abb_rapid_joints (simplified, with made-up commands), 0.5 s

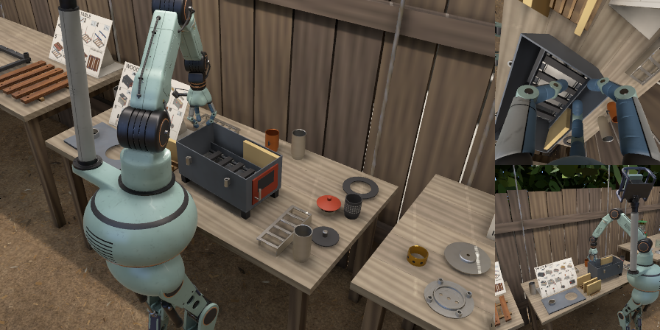R joints -25 37 106 -6 32 31, 441 211 894, 2 -1 -100, 100 -1 2, 36, tips 0 -26 146, 22 13 146, -23 13 146. Torso joints 310. Base. Camera -800 -964 1902, 65 49 -58, 61 -79 0
MoveAbsJ [-25.4,36.6,105.7,-5.9,32.2,30.8], v10, fine, tool0;
g_MoveTo 35.9;
Set_thumb [0.0,-25.6,146.5];
Set_index [22.5,13.0,146.5];
Set_middle [-22.7,13.2,146.4];
Set_torso [309.8];
Set_base [0.0,0.0,0.0];

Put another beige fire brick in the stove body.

MoveAbsJ [-39.3,46.9,94.1,-6.6,34.5,42.8], v300, fine, tool0;
g_MoveTo 35.6;
Set_thumb [0.0,-25.5,146.5];
Set_index [22.6,13.0,146.4];
Set_middle [-22.9,13.2,146.3];
Set_base [0.1,-0.1,0.0];
